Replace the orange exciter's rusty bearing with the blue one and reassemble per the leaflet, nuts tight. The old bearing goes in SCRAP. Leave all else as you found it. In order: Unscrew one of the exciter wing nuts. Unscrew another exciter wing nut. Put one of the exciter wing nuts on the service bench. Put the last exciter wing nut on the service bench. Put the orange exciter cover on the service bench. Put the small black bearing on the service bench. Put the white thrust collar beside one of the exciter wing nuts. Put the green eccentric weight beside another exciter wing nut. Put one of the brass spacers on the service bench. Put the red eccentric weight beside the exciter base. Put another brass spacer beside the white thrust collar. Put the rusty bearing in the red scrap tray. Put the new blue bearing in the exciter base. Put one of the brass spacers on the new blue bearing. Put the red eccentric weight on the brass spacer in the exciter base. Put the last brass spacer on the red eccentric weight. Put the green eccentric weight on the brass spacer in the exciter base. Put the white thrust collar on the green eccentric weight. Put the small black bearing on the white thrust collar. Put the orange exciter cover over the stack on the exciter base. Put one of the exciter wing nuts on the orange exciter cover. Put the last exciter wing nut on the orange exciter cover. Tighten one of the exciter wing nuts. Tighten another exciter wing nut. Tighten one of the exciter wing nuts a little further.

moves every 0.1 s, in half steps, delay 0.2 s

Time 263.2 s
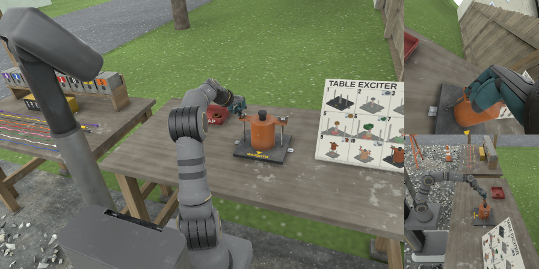C533 R521641500512598514581482556000t518537568i515539604m505536562e481587399

R540500483
R533500469i499503501
R517500459
R502500458i499503501
R486500463
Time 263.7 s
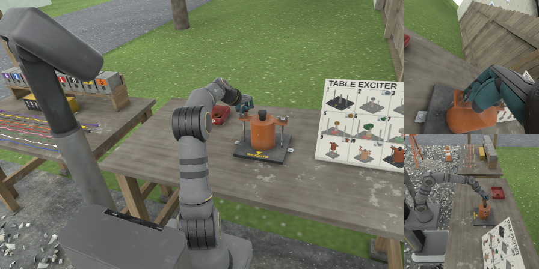C533 R528641498512598515581482556000t518537568i515540604m505536563e483588400

R474500473
R467498486
R467500498
R469500508i500497499
R473500516i500496499
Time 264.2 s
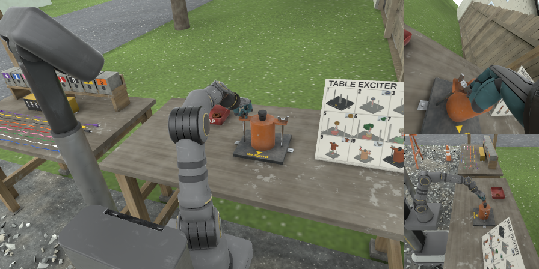C533 R525641492512598515581482556000t518537568i514545606m505536563e482585394

R477500523
R483500530i500497499
R491500531i500497499
R499500527
R505500527
